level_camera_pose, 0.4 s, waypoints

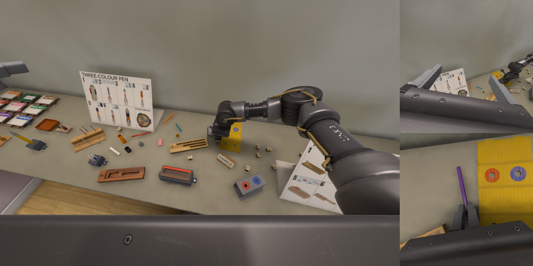R 95 641 453, 1 89 45, 100 0 -3, 9. L -417 125 301, 51 25 82, 78 25 -57, 110. Base. Head 0 54. Camera 658, 0 81 59, 100 0 0
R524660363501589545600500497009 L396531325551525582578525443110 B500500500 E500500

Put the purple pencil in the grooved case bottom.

R523649363501589545600500499007
